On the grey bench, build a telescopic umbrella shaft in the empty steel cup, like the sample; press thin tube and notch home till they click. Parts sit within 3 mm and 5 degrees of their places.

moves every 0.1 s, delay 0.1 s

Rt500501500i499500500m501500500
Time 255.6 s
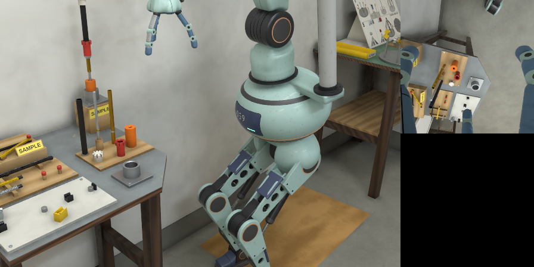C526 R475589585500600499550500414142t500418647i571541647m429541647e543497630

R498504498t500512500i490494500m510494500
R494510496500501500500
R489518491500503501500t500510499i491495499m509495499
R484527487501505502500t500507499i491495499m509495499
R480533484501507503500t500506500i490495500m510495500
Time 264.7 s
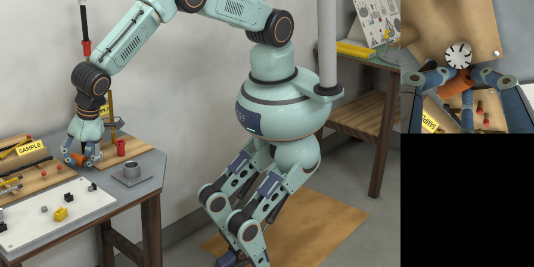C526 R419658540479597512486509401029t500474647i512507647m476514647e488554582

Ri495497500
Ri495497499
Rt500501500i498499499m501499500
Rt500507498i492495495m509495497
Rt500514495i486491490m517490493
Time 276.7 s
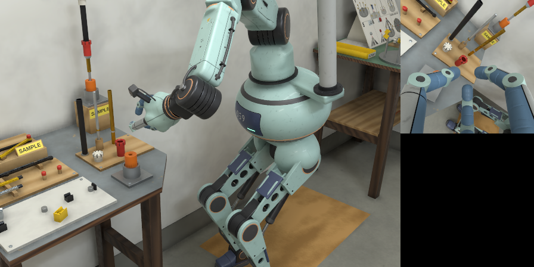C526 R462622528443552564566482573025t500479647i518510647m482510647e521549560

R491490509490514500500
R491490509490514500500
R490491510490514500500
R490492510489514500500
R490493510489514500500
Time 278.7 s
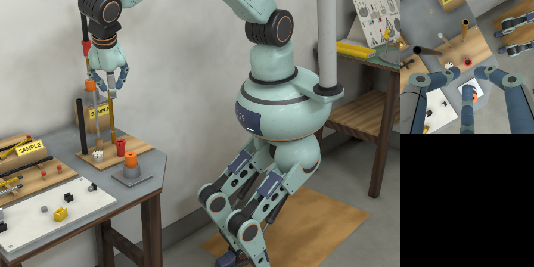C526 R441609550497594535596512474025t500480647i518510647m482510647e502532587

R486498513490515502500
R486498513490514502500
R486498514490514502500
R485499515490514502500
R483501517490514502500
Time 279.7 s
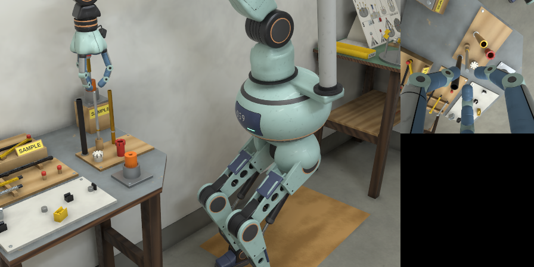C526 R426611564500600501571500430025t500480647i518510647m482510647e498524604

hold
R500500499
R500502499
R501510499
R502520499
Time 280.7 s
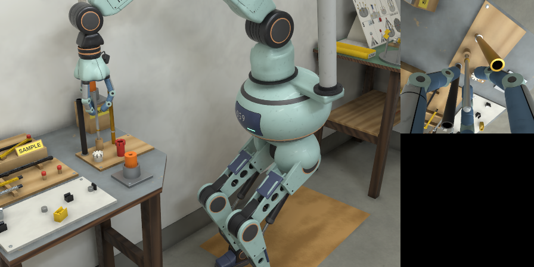C526 R426631563500600500571500430025t500480647i518510647m482510647e494529602

R501526500t500505500i495497500m505497500
R500513500t500505500i495497500m505497500
Rt500505500i495497500m505497500
Rt500505500i495497500m505497500
Rt500501500i495497500m506497500
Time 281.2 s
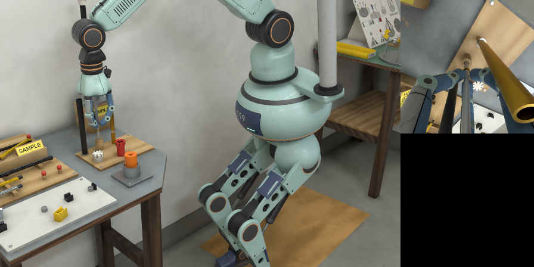C526 R426640563500600500571500430008t500488647i510506647m490506647e491533600

Ri495497499m506497499
Rt500505498i496498497m504497497
R500501500t500509496i492495494m508495494
R500495500t500512494i488493491m512493491
R500486500
R500477500
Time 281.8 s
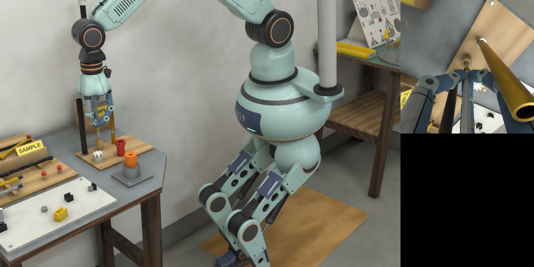C526 R426639563500600500571500430003t500489647i508505646m493504647e491533600

R501473499
R504476494i489492493m511492493
R509481487
R517483477
R524482470
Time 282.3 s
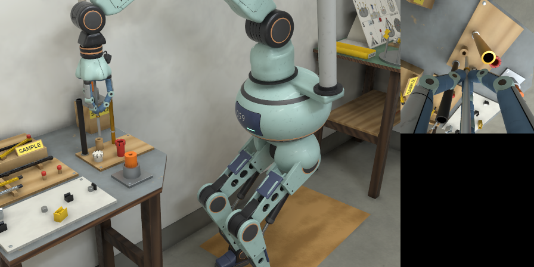C526 R428627560500600500571500430003t500489647i508505646m493504647e495528601

R528483465
R529485463
R530488461
R530490462
R528494463
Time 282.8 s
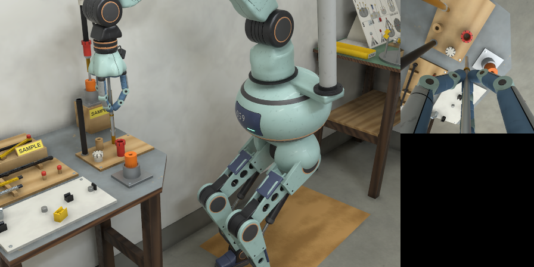C526 R443619542500600500571500429003t500489647i508505646m493504647e503525595

R526499467
R519505476
R511509486
R505507494
hold
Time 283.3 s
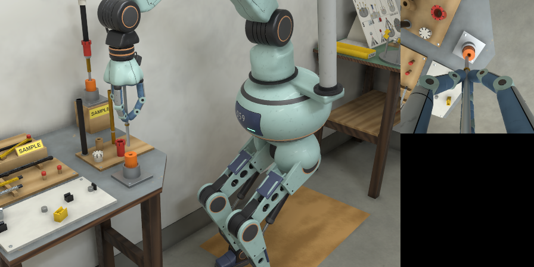C526 R454619527500600500571500430003t500489647i508505646m493504647e507527588

hold
hold
R500502500i489491492m510492492
R500504500501500500500
R500505500
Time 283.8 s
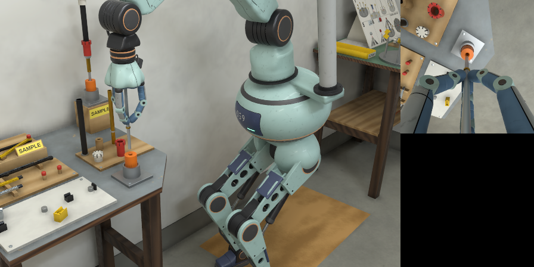C526 R454620526500600500571500429003t500489647i508504646m493504646e507527588

R500505500501500500500
R500505500
R500505500
R500506500
R500506500
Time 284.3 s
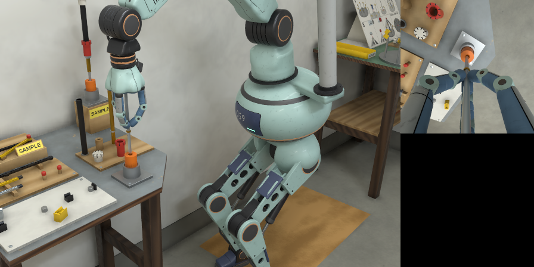C526 R454623526500600502571501429003t500489647i508504646m493504646e506529587

R500505500
R500505500
hold
hold
hold
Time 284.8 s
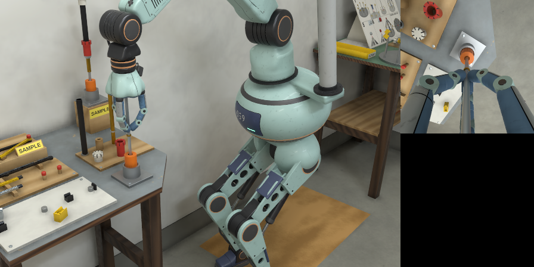C526 R454626526500600502571501429003t500489647i508504646m493504646e505529586

R500506501
R500513501t500512494i490491493m510492494
R500516500
R500515500
R501513500
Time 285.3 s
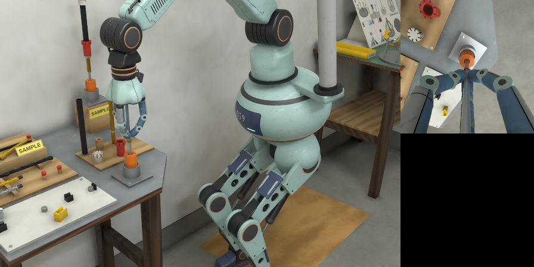C526 R454631526500600501571501429003t500489647i508504646m493504647e505531585

R500511500
R500513500
R500516500t500510495i487493493m512493492
R501516501
R500514501
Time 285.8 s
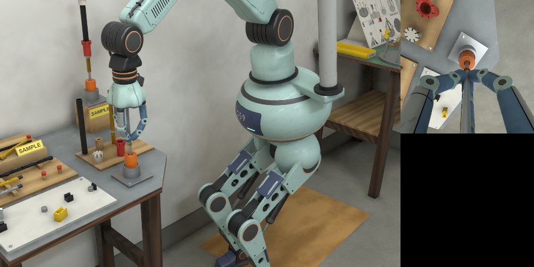C526 R454632526500600501571501429002t500489647i508505646m494504646e504532584

R500508500
R500501500
R500496500
R500492500
R500492500
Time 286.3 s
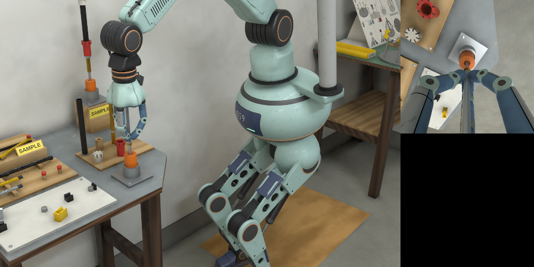C526 R454631526500600501571501429002t500489647i508505647m494505647e504531585

hold
hold
hold
R501504500
R501508500t500508496i491494494m509494494
R500507500t500503499i497498498m503498498
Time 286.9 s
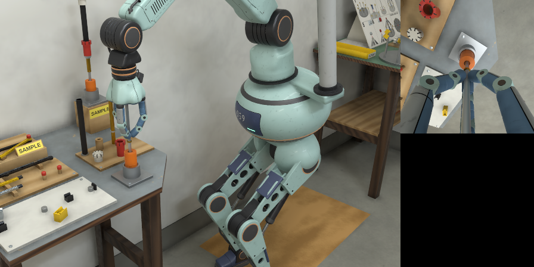C526 R455630526500600501571501429002t500489647i508505647m494505647e505531585

Rt500499500i501501500m499501500
R500501501t500497500i503502500m497502500
Rt500495500i504502500m496502500
Rt500490499i510505499m489506499
Rt500493500i508504500m491504500
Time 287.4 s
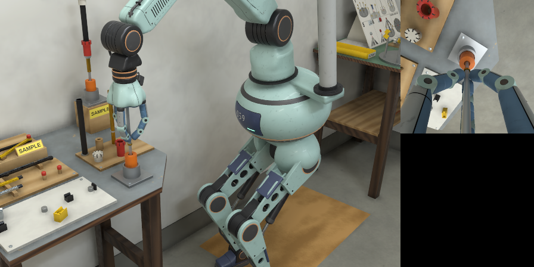C526 R455632526500600501571501429009t500486647i510507647m491506647e504532585

Rm494503500
Ri502501500
hold
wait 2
R500499500t500499499i502501500m498501500
R500492500
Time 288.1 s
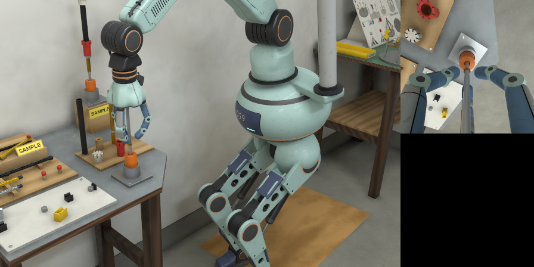C526 R455632526500600501571501429026t500479647i518511646m482511647e504532585

R500482499
R500469499t500499500
R499458500
R499454500
R499455501
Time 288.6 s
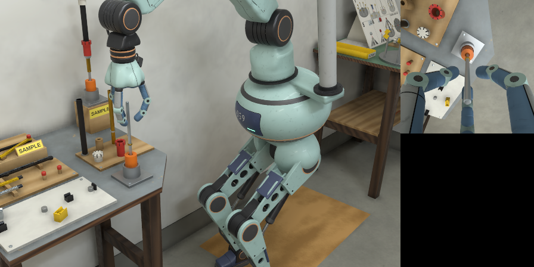C526 R454617526500600501571501429029t500478646i520512646m481512647e507527587

R496464508
R492474517
R486485530
R482494541
R480501547
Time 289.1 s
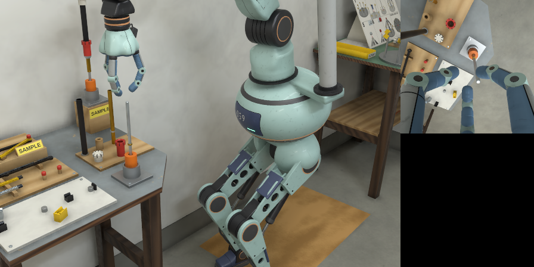C526 R450602536500600501571501430029t500478646i520512646m481512647e509521594

R480506547499500500500
R480510546
R480512546
R481515544
R483516539
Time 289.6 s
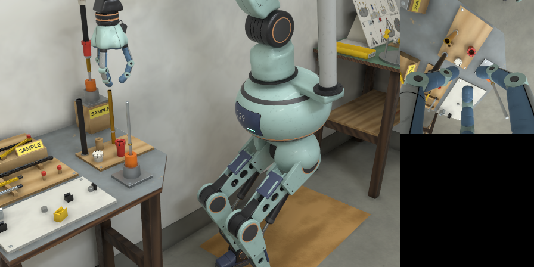C526 R440607561500600500571500430029t500478646i520512646m481512647e508516606

R488516529
R493514517500500500500
R497508507
hold
R500500500
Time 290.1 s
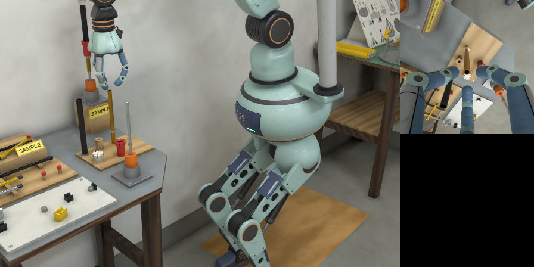C526 R435613572500600500571500430029t500478646i520512646m481512647e505516610

hold
R500502500
R500509500
R500520500
R500532500
R500541500
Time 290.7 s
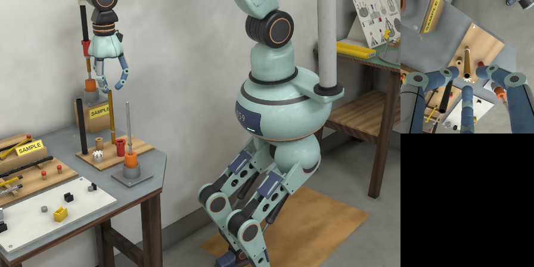C526 R435617572500600500571500430029t500478646i520512646m481512647e504517609

R500544500
R501544500t500504500i496498500m504497500
R501535500
R500526500t500504500i496497500m504497500
R500513500t500504500i496497500m505497500
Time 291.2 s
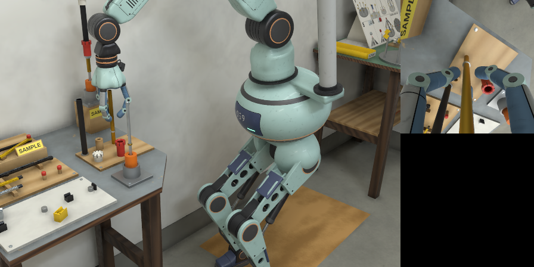C526 R435639572501600500571500430024t500480646i517510647m483510647e496525605

R500504500t500504500i496497500m505498500
Rt500504500i496498500m505498500
Rt500504500i496498500m505497500
Rt500504500i496498500m505497500
Rt500504500i496497500m501499499
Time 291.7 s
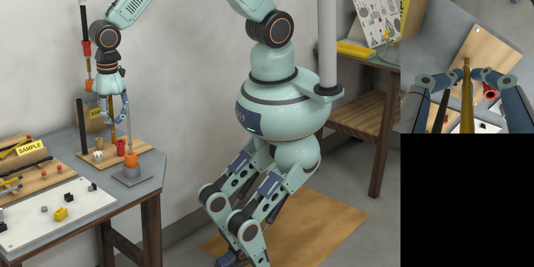C526 R435642572500600500571500430011t500486646i512507647m489507647e495527604

R501500501t500501499i498499499m503498498
R501493501t500505497i493496496m508495495
R500483500t500508495i489494493m513492493
R500469499t500507497i492495495m511494494
R501459497m509494495
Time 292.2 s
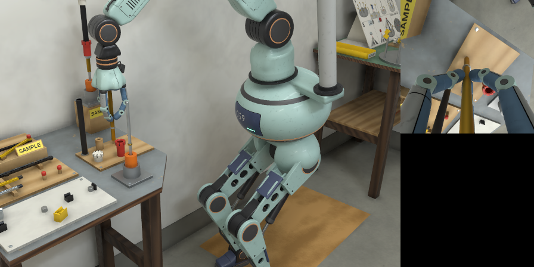C526 R435638572500600500571500430007t500487646i510506646m491506647e496525605

R503454490t500507497i492495495m510493494
R507454482t500509495i490494494m511493493
R510456476t500510495i489494493m512492492
R511459472
R512462469i489493493
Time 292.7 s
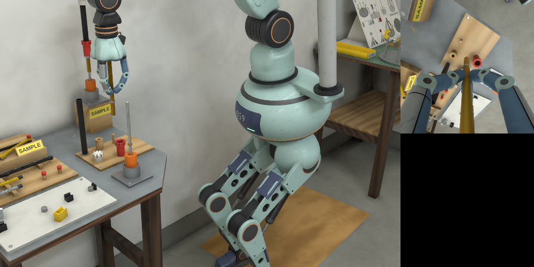C526 R439613564500600500571500430007t500488646i509506646m491505646e505517607

R513464467m512493493
R514465465
R515468464
R515470462
R516472461
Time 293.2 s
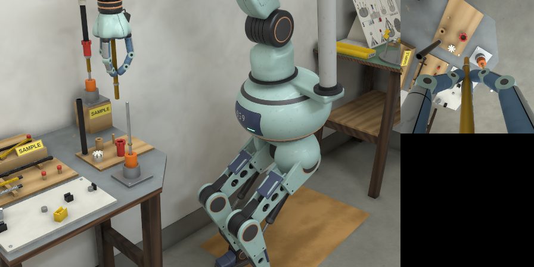C526 R446594545500600500571500430007t500488646i509506646m491505646e510516602

R516477461500500500500
R515483463
R512492471i490492494
R508499480
R504501490
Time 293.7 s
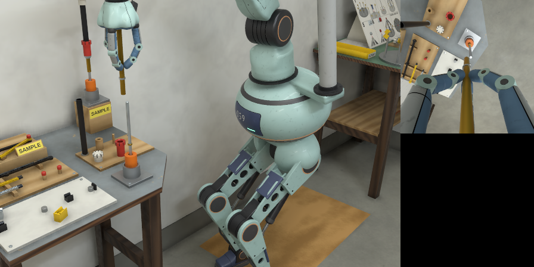C526 R453585527500600501571500430007t500488646i510506646m491505646e510521592

hold
R500501500t500507497i493495496m508495496
hold
hold
Rm509495495
R501501501
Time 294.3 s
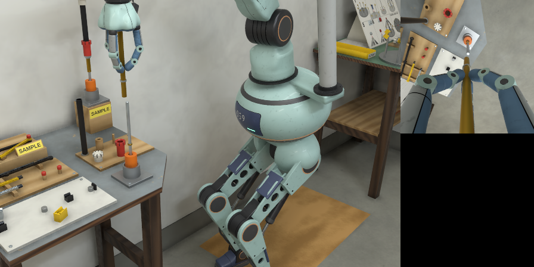C526 R454586525500600500571500430007t500487646i510505646m491505647e510522591

R502503503
R503504504
R503505503
R502505502
R501505501
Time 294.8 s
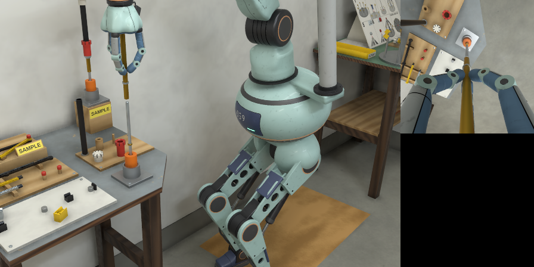C526 R455588526500600500571500430007t500487646i510505646m491505647e511521592

R500505500
R500506500
R500506500
R500505500
R500504500
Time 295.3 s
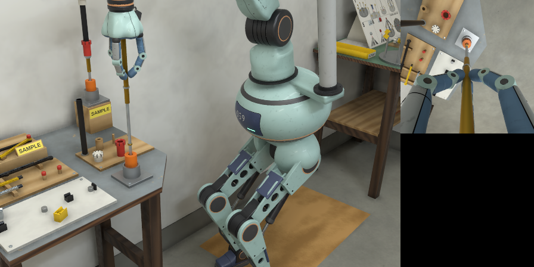C526 R455591527500600500571500430007t500487646i510505646m491505647e511521592

hold
hold
hold
R500507500
R500515500m508494495
R500522500
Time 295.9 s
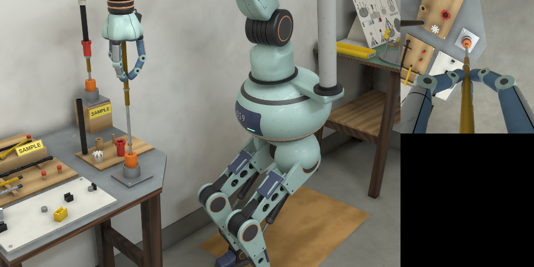C526 R455593527500600500571500430007t500487646i510505646m491505647e511521592

R500528500
R500531501
R500531501
R500531500
R500530500
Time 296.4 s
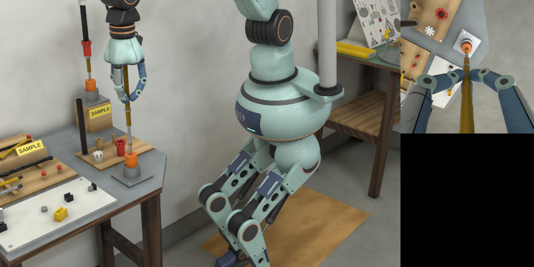C526 R455607527500600500571500430007t500487646i510505646m490505647e509523590

R500525500
R501518501t500506497i495496497m506496497
R501510501t500502499i498499499m502499499
R500504500t500499500i501501500m499501500
Rt500497500i503502500m497502500
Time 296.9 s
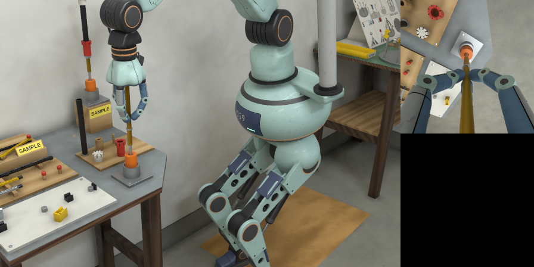C526 R455619527500600500571500429008t500487646i510506646m490505647e507526588

Rt500495500i505502500m496502500
Rt500489500i509505500m490506499
Rt500493500i507504500m492505500
Rm495503500
R500500500t500498500i503502500m497502500
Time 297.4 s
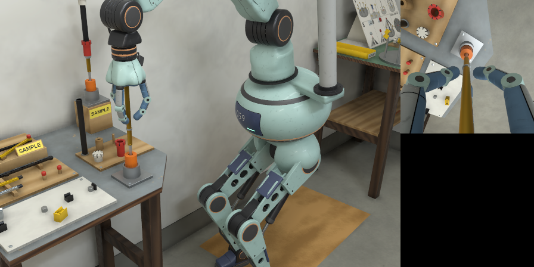C526 R455619527500600500571500429026t500477647i518510646m482510646e507526588

R500493500
R500482500
R500467500i501501500
R500456500
R500453500
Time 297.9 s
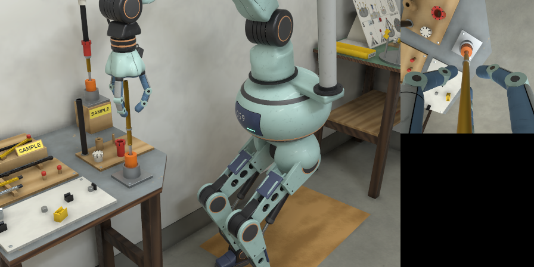C526 R455611527500600500571500429032t500475647i521512646m479512647e509524590

R498455500
R492467505
R483479511
R472494520
R463506527
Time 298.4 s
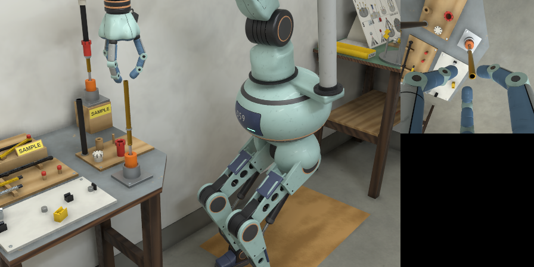C526 R452591529500600500571500430033t500475647i521512646m479512647e510521593

R459515529
R459520529
R461524529
R462526528
R465528526
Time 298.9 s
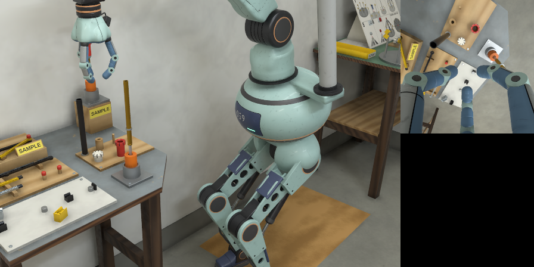C526 R431599544500600500571500430033t500475647i521512646m479512647e499527596

R470529522
R479526515
R488520509
R496510503
R499503501
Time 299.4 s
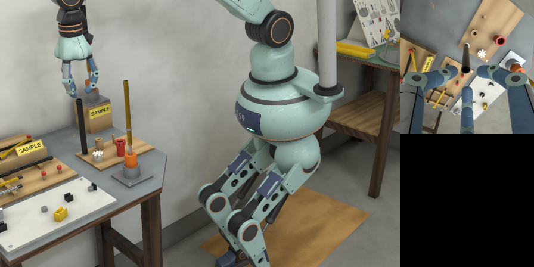C526 R418613555500600500571500430033t500475647i521512646m479512647e490535598

R500500500
hold
R500501500
R500509500
R501520499
R501532499
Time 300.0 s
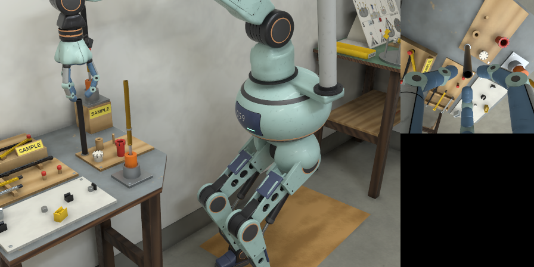C526 R417616555500600500571500430033t500475647i521512646m479512647e490535598

R500541500
R500546501
R500543500t500505500i496498500m504498500
R500535500
R501526500t500505500i496498500m504498500
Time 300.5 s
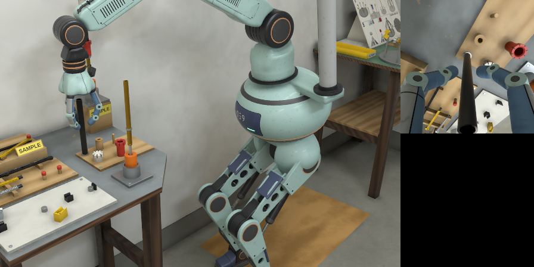C526 R417638555500600500571500430029t500478647i520511646m480511647e486542596

R501513500t500505500i496497500m504498500
R500504500t500505500i496498500m504498500
Rt500505500i496498500m504498500
Rt500505500i496498500m504497500
Rt500501500i496497500m504497500
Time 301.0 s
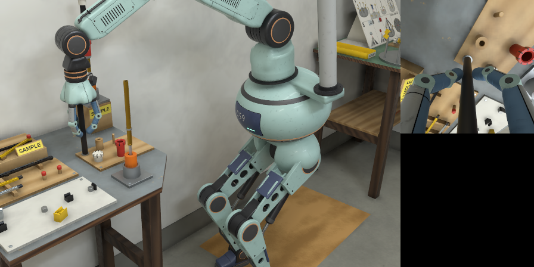C526 R417642555500600500571500429016t500485647i514508647m486508647e485544595

Ri500499500m505497500
R500502500t500504498i497498498m503498498
R500495500t500509496i492496495m507496495
R500485500t500512495i487493493m511494493
R500470500t500510495i489494494m510494494
R502458499t500508497i492494496m508496496
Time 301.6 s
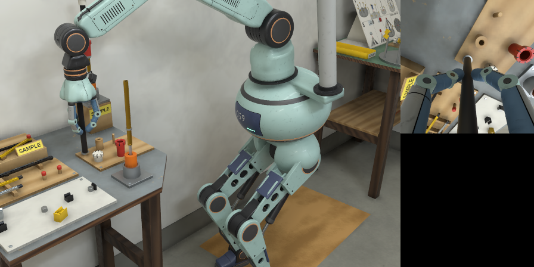C526 R417639555500600500571500429012t500486647i512508646m488506646e486543595

R505451496t500509496i491493495m510495495
R508451493i490492494m511494494
R511452490t500510495i488492493m512493493
R515452487
R518454486m512494493
